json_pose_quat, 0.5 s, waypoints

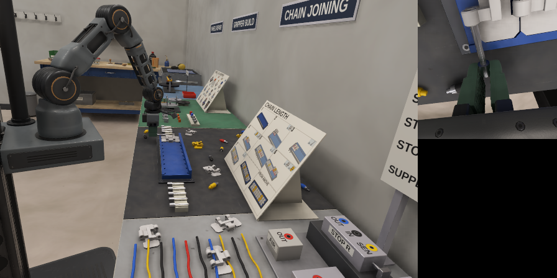R 443 123 41, 1 -1 -100, -35 -94 0, 10. Base. Camera 7 -1018 456, 52 79 -33, 85 -52 8
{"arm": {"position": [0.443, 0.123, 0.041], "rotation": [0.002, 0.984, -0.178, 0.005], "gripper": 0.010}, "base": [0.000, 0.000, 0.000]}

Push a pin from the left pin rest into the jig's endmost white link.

{"arm": {"position": [0.449, 0.122, 0.041], "gripper": 0.000}}
